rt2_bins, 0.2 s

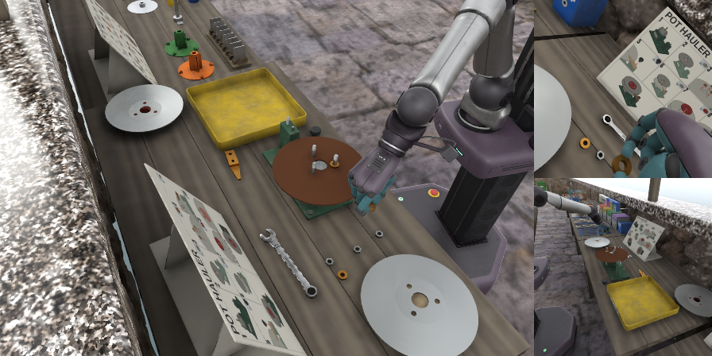R 563 329 943, 1 1 -100, 86 51 1, 8, tips 18 30 107, 19 62 108, 6 44 63, -10 42 56, -22 42 51. Base. Camera 916 858 1674, -16 -66 -73, -98 22 1

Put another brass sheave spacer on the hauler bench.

0 125 138 96 128 128 125 255 128 128 128 128 128 128 128 128 128 128 128 128 128 128 128 128 128 128
